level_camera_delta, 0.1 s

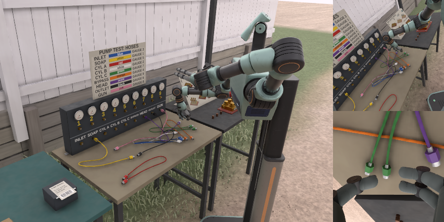R 170 918 1859, 32 94 -6, -53 23 82, 29, tips 0 -24 129, 12 22 130, -12 22 131. L 155 428 1286, -2 34 94, 91 40 -12, 126, tips 0 102 126, 12 -103 129, -12 -103 129. Base. Camera 981, 1 42 91, 100 -3 0

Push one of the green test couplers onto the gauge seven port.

R521501501498517498499t500500500i500500500m500500500 L500500500t500500500i500500500m500500500 B500500500
